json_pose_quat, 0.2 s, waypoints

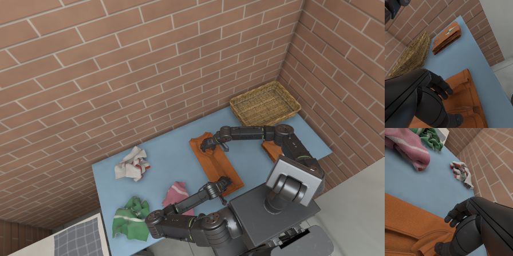R 522 16 98, 7 -2 -100, 34 94 1, 36, tips 13 15 104, 18 63 105, 3 64 105, -10 64 102, -23 65 92. L 279 31 71, 2 -5 -100, -34 94 -5, 36, tips 13 -15 104, 17 -64 105, 3 -64 105, -11 -64 102, -23 -66 92. Base. Camera -11 277 1328, 50 -17 -85, -42 -90 -7
{"right": {"position": [0.522, 0.016, 0.098], "rotation": [0.034, 0.174, 0.984, -0.002], "gripper": 0.036, "thumb": [0.013, 0.015, 0.104], "index": [0.018, 0.063, 0.105], "middle": [0.003, 0.064, 0.105], "ring": [-0.010, 0.064, 0.102], "little": [-0.023, 0.065, 0.092]}, "left": {"position": [0.279, 0.031, 0.071], "rotation": [0.005, -0.175, 0.984, -0.024], "gripper": 0.036, "thumb": [0.013, -0.015, 0.104], "index": [0.017, -0.064, 0.105], "middle": [0.003, -0.064, 0.105], "ring": [-0.011, -0.064, 0.102], "little": [-0.023, -0.066, 0.092]}, "base": [0.000, 0.000, 0.000]}

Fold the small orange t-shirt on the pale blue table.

{"right": {"position": [0.472, -0.021, 0.098], "rotation": [0.015, 0.242, 0.970, -0.001], "middle": [0.003, 0.063, 0.105], "little": [-0.023, 0.066, 0.092]}, "left": {"position": [0.281, 0.043, 0.075], "rotation": [0.005, -0.243, 0.970, -0.014]}}
